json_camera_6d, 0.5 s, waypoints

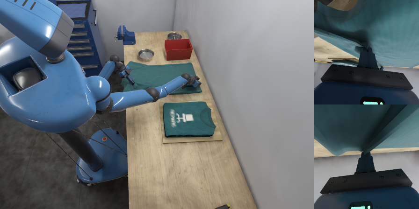R 351 -175 1468, 63 8 77, -51 -71 49, 2. L -202 -189 1442, 53 70 48, 46 -71 53, 4. Base. Camera 1991, 3 -58 -81
{"right": {"position": [0.351, -0.175, 1.468], "rotation": [-0.587, 0.702, 0.402, -0.510, -0.707, 0.490], "gripper": 0.002}, "left": {"position": [-0.202, -0.189, 1.442], "rotation": [-0.710, 0.057, 0.702, 0.462, -0.714, 0.526], "gripper": 0.004}, "base": [0.000, 0.000, 0.000]}

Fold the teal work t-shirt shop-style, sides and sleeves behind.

{"right": {"position": [0.351, -0.175, 1.469], "rotation": [-0.587, 0.703, 0.402, -0.511, -0.707, 0.490], "gripper": 0.003}, "left": {"position": [-0.191, -0.200, 1.459], "rotation": [-0.738, 0.068, 0.671, 0.422, -0.730, 0.538], "gripper": 0.006}, "base": [0.000, 0.000, 0.000]}
